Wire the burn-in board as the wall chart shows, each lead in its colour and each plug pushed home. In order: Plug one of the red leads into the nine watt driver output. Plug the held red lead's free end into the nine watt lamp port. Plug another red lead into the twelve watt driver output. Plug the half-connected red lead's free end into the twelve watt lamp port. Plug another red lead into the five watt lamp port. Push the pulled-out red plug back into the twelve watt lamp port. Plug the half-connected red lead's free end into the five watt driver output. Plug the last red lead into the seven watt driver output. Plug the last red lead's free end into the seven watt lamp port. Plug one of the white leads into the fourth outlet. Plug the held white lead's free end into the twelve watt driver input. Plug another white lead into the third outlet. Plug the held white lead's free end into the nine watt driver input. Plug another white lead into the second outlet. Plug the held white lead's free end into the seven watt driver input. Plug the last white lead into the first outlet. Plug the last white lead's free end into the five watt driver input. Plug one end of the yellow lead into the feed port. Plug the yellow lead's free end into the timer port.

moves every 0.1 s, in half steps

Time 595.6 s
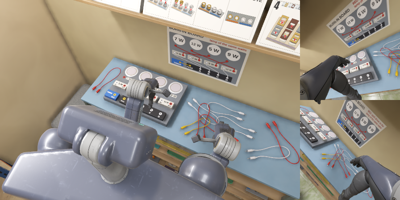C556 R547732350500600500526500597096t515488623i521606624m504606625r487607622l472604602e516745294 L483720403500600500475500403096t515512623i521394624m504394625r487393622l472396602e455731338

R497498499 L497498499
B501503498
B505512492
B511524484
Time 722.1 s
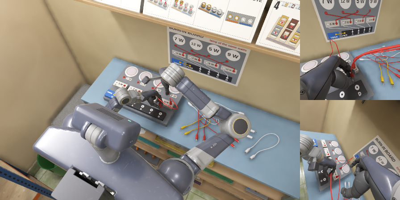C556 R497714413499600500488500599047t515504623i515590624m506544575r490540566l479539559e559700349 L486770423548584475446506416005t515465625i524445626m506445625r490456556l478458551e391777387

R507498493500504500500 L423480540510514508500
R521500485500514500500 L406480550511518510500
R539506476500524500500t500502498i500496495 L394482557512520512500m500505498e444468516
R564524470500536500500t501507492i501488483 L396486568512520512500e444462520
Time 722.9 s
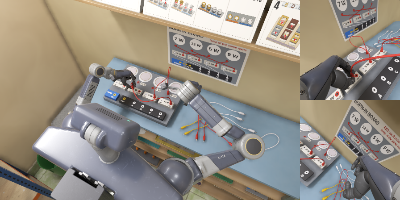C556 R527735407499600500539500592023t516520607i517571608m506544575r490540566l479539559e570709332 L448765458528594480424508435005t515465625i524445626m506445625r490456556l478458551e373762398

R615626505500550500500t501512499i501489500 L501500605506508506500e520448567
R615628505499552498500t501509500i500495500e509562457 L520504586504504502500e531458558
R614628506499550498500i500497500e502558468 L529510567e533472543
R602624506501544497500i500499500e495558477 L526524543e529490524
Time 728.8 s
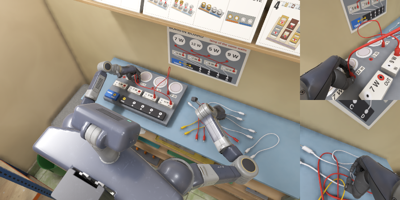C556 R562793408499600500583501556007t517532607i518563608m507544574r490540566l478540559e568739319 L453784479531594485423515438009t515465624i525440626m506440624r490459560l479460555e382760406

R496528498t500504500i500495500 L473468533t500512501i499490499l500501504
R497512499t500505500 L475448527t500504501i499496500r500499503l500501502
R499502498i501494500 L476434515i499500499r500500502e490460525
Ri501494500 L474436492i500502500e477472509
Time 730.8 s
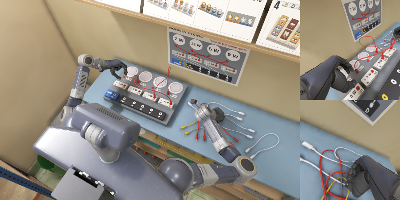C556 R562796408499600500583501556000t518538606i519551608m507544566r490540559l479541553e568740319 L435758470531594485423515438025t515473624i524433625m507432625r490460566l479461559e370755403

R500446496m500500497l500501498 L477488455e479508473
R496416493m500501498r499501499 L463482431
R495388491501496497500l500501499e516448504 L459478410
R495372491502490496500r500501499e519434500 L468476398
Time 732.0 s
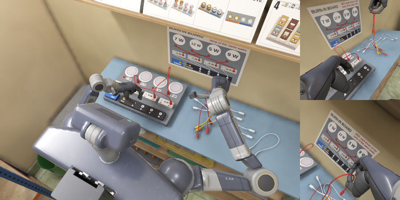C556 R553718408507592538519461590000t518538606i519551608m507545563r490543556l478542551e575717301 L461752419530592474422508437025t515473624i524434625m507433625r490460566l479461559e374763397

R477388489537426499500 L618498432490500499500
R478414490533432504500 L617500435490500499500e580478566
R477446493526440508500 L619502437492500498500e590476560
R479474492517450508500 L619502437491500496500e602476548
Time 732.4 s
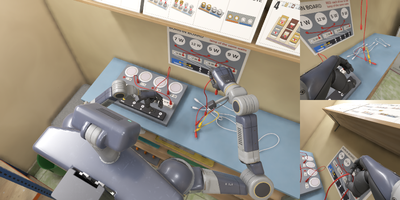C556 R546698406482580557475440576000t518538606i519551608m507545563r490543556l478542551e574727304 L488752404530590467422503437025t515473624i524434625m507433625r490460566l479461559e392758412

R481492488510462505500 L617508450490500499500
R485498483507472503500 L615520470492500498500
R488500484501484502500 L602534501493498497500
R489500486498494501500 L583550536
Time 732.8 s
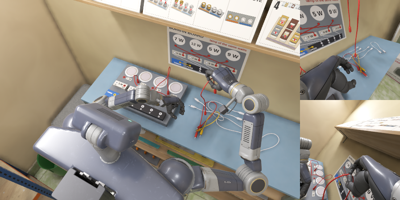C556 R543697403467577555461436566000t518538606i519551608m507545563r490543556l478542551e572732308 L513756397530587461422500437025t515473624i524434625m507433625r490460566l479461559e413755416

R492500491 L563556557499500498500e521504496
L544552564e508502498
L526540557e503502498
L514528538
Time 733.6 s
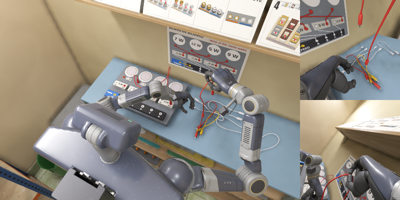C556 R542697402466577554461436566000t518538606i519551608m507545563r490543556l478542551e572732308 L526769412531587461422500438025t515473624i524434625m507433625r490460566l479461559e416756415

hold
hold
hold
R495498499
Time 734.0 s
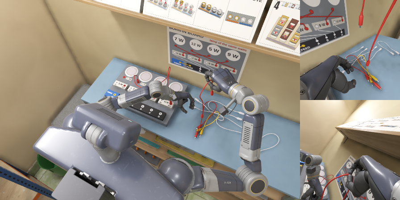C556 R542697402466577554461436566000t518538606i519551608m507545563r490543556l478542551e572732308 L526769412531587461422500438025t515473624i524434625m507433625r490460566l479461559e416756415

L497498499
R496498500
hold
hold
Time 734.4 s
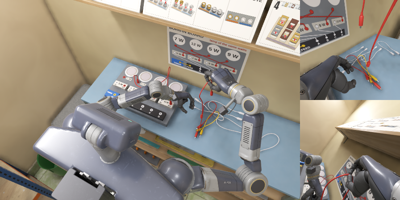C556 R542697403466577554461436566000t518538606i519551608m507545563r490543556l478542551e572732308 L526769412531587461422500437025t515473624i524434625m507433625r490460566l479461559e416756415

hold
hold
hold
hold
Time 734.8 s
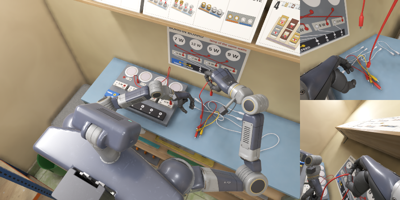C556 R542697403466577554461436566000t518538606i519551608m507545563r490543556l478542551e572732308 L526769412531587461422500437025t515473624i524434625m507433625r490460566l479461559e416756415

hold
hold
hold
L511494495502500496500
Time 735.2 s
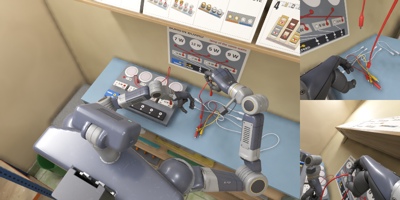C556 R542697403466577554461436566000t518538606i519551608m507545563r490543556l478542551e572732308 L526769412531587461422500437025t515473624i524434625m507433625r490460566l479461559e416756415

L527490491505500492500
L538490477505500492500
L543492467504500495500
L534494467502500496500
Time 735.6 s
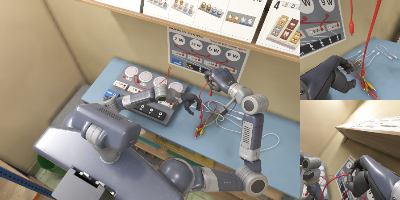C556 R542697403466577554461436566000t518538606i519551608m507545563r490543556l478542551e572732308 L535767407535586464422506438025t515473624i524434625m507433625r490460566l479461559e423755415

L519498474
L506500487
hold
hold
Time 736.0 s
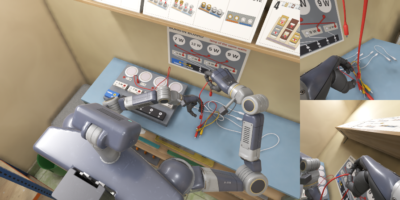C556 R542697403466577554461436566000t518538606i519551608m507545563r490543556l478542551e572732308 L537767405536586464422506438025t515473624i524434625m507433625r490460566l479461559e425755414

hold
L496500493t500498500i500502500m500503500
L496500486498498501500m500501500
L503498482m500502500e511492503
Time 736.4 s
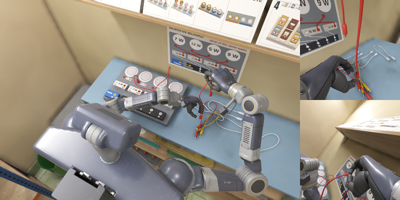C556 R542697403466577554461436566000t518538606i519551608m507545563r490543556l478542551e572732308 L537767403536586464422506437022t516472624i524435625m507435625r490460566l479461559e425756414

L513498478498500501500t500498500i500501500
L512498481t500493499i499504499m499504499r500499498l500499499
L506498487t500499500i500501500m500501500r499500500l500500501
L501498495i500499500m500499500l500500501
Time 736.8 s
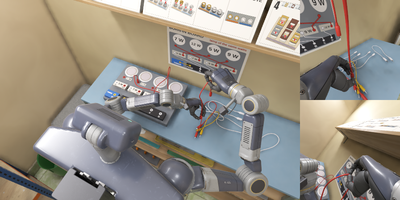C556 R542697403466577554461436566000t518538606i519551608m507545563r490543556l478542551e572732308 L540767399535586463422505437015t516468624i523438625m506437625r490460565l479461559e428754414

L499498498t499503501r500500501
hold
Lt500498500i500503500m500504500
Lt500495500i500504500
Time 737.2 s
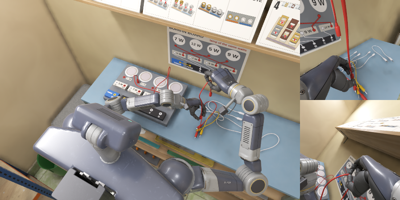C556 R542697403466577554461436566000t518538606i519551608m507545563r490543556l478542551e572732308 L540767399535586463422505437016t515469624i524438625m506437625r490460566l478461560e429754414

Lt500495500i500504500m500504500
Lt500496500i500504500m500504500
Lt500496500i500504500m500504500
Lt500496500i500504500m500504500
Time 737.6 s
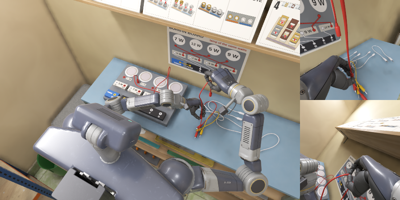C556 R542697403466577554461436566000t518538606i519551608m507545563r490543556l478542551e572732308 L540767399535586463422505437008t515465625i524442626m507442625r490460566l478461560e429754414

Lt500501500i500499500m500505500
Lt500497499i500502500m500501500
Lt501491497i499504498m500502498r500500498l501500498
Lt501488496i499505498m499502498r500500497
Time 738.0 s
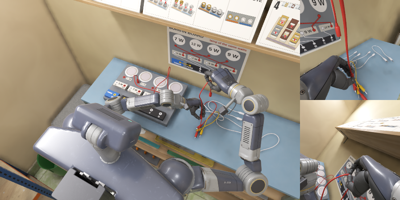C556 R542697403466577554461436566000t518538606i519551608m507545563r490543556l478542551e572732308 L540767399535586463422505437006t515464624i524442625m507443625r490460565l479461559e429754414

Lt501490497r500500497l501500497
Lm499504498r500500497l501500497
Li499506499m500505498r500500497
Lr500500497l500500498
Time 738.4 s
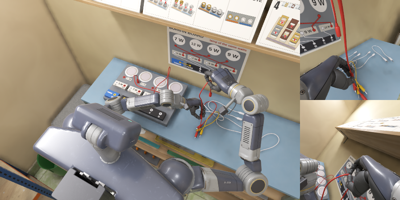C556 R542697403466577554461436566000t518538606i519551608m507545563r490543556l478542551e572732308 L540767399535586463422505437006t515463624i524442626m506443625r490460561l479461556e429754414

Li499506498r500500497l500500498
Lt501490497l500500498
R495500499 L496498500r500499497l500499498
R491504501 L486498504503500501500l500499498
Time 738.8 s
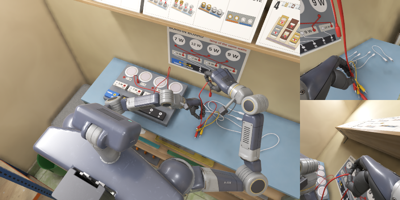C556 R542697403466577554461436566000t518538606i519551608m507545563r490543556l478542551e572732308 L539767400535586463422505437005t515463624i524442625m506443625r490459558l479460553e428754414

R485512502499500503500 L470498509i499506498
R475526506495502510500 L445496517503500501500r499499499l500499499
R467538511488506519500 L422494526504500502500t502489497
R454550514482510528500e489526490 L404492535507500503500i498507498m500506498r500499499l500499499e422510503
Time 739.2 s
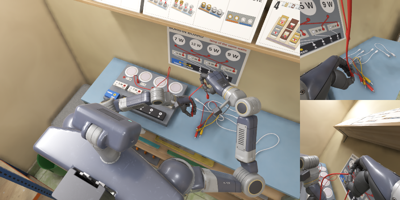C556 R536704405460576551470437572000t518538606i519551608m507545563r490543556l478542551e571737308 L526767405534588466423506437005t515463624i524442625m506443625r490458557l478459552e419757414

R445560517476514538500e488530488 L391494541508500505500t502488496m500506497r500499499l500499499e410510499
R438564521470516547500e487532494 L385494542508500505500e409512490
R434564526466518551500 L386494544506502506500i498508497r500499499e410512483
R432566527463518551500 L388496547506502506500e413508476
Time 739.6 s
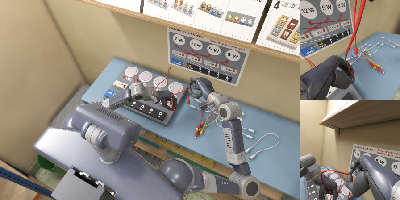C556 R522719410439568539502451587000t518538606i519551608m507545563r490543556l478542551e568743306 L501765415531591471423507437005t515463624i524442626m506444625r490457556l478458551e399760411

R431564526463518551500 L390498551509500506500e417506471
R432556527463520551500 L396498559509500506500e426502470
R435546528460520550500 L402498569508500505500e435496474
R436532530460518550500 L414498585508500505500
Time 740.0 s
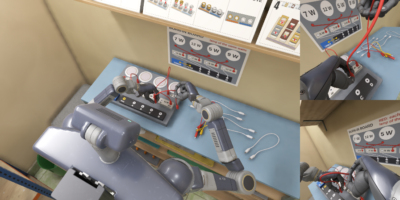C556 R506730416420551531528485595000t518538606i519551608m507545563r490543556l478542551e566747309 L479765430529593478423509437005t515463624i524442626m506444625r490457556l478458551e382761404

R435520532460518550500 L431498601506500506500
R436512534456520548500 L458498608505500504500
R440506532456520548500 L483500606504500502500
R447502528458520547500 L508500594504500502500e522462543
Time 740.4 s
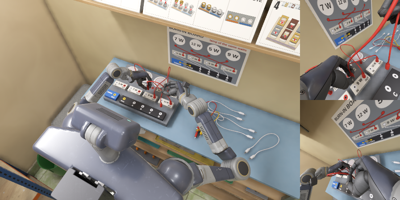C556 R492732424409528531539528588000t518538606i519551608m507545563r490543556l478542551e564747322 L471766454526595480422508438005t515463624i524442626m507444625r490457556l478458551e379756408

R455502523456520548500 L526502578e531464542
R463502516455520546500 L527512556
R471504511455520546500 L522526536
R482502504455522546500e489502523 L513538518
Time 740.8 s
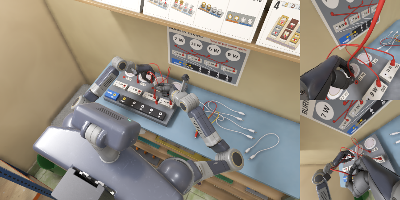C556 R485732428408510538535563569000t518538606i519551608m507545563r490543556l478542551e560748332 L476769465525595481422508438005t515463624i524442626m507444625r490457556l478458551e385751415

R489502497454524544500e493500516 L505546504
R494500494455524542500e493502511 L502542499
R496500493457524540500e492504510 L501534497
R500500496464522534500e493506507 L501520497
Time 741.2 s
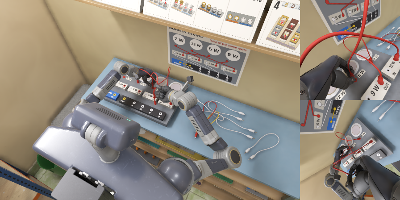C556 R483732428417495556517593533000t518538606i519551608m507545563r490543556l478542551e558748334 L477779466526595481422508438005t515463624i524442626m507444625r490457556l478458551e386755412

R500500496473516528500 L501510497
R498498497481510519500
R498500497488506512500
hold
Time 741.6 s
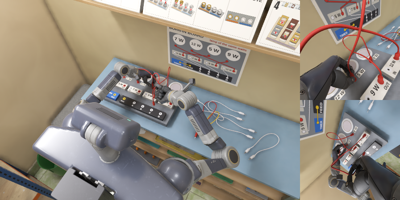C556 R483732428422492563506598520000t518538606i519551607m507545563r490543556l478542551e557749335 L477779466526595481422509438005t515463624i524442626m507444625r490457556l478458551e386756412

R501498497
L499498498
hold
hold
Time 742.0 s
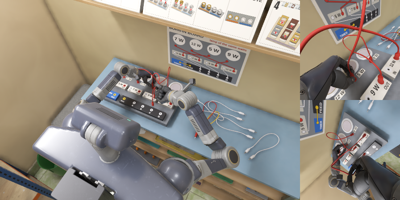C556 R483732428422492563506598520000t518538606i519551607m507545563r490543556l478542551e557749335 L477779466526595481422509438005t515463624i524442626m507444625r490457556l478458551e386756412

hold
R501500497 L501498497
R502500496 L502498496
R502498496
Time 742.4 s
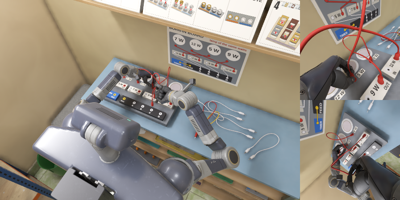C556 R484732428422492563506598520000t518538606i519551607m507545563r490543556l478542551e557749335 L477779466526595481422509438005t515463624i524442626m507444625r490457556l478458551e386756412

hold
hold
hold
L497502495504500495500
L494506494506500491500
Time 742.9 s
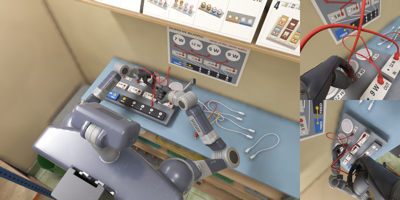C556 R484732428422492563506598520000t518538606i519551607m507545563r490543556l478542551e557749335 L477780466527595482422510438005t515463624i524442626m507444625r490457556l478458551e386757411

L496506493506500494500
L498506497
L501510497502500499500
L499510498
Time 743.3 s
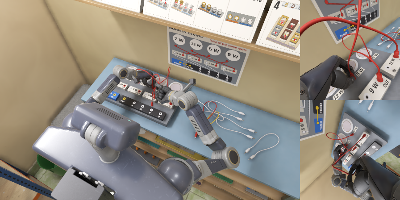C556 R484732428422492562506598520000t518538606i519551607m507545563r490543556l478542551e557749335 L476781465529594485423514438005t515463624i524442626m507444625r490457556l478458551e385760408

hold
hold
L501504497
hold
